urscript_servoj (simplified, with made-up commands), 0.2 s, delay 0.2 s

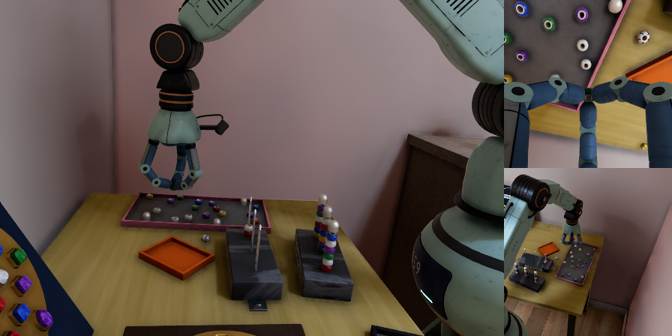R joints 4 35 92 0 45 -94, 529 -42 901, 0 -1 -100, 0 100 -1, 10, tips 0 -12 133, 11 6 133, -11 7 132. Torso joints 271. Base. Camera 344 600 1150, 6 -95 -29, -99 -9 9
servoj([0.0725, 0.6045, 1.5975, 0.0025, 0.7937, -1.6401])
rq_move(238)
set_thumb([0.000, -0.012, 0.133])
set_index([0.011, 0.006, 0.133])
set_middle([-0.011, 0.007, 0.132])
set_torso([0.271])
set_base([0.000, 0.000, 0.0000])

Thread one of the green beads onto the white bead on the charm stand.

servoj([0.0218, 0.3791, 1.8727, -0.0008, 0.7537, -1.4196])
rq_move(243)
set_thumb([0.000, -0.012, 0.132])
set_index([0.010, 0.006, 0.132])
set_middle([-0.010, 0.006, 0.132])
set_base([0.000, 0.000, -0.0003])
